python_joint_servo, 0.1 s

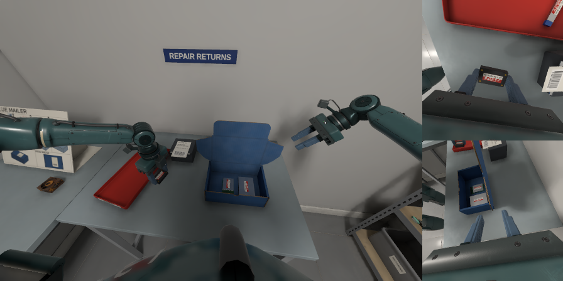R joints 74 49 -68 63 117 -85 -79, 561 -272 224, 1 67 -75, 100 -1 0, 40. L joints 96 54 -117 107 87 -67 126, 432 258 106, 0 -1 -100, 96 -29 1, 57. Torso joints 503. Base. Head 7 40. Camera 113 10 580, 76 9 -65, 12 -99 0
right.servo_j([1.287, 0.851, -1.180, 1.092, 2.039, -1.482, -1.374])
right.gripper.move(0.040)
left.servo_j([1.674, 0.938, -2.043, 1.865, 1.516, -1.174, 2.202])
left.gripper.move(0.057)
torso.move(0.503)
base.move(0.000, 0.000, 0.000)
head.move(0.119, 0.701)

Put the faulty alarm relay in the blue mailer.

right.servo_j([1.287, 0.852, -1.179, 1.093, 2.039, -1.482, -1.373])
left.servo_j([1.660, 0.753, -1.994, 1.824, 1.542, -1.197, 2.437])
left.gripper.move(0.054)
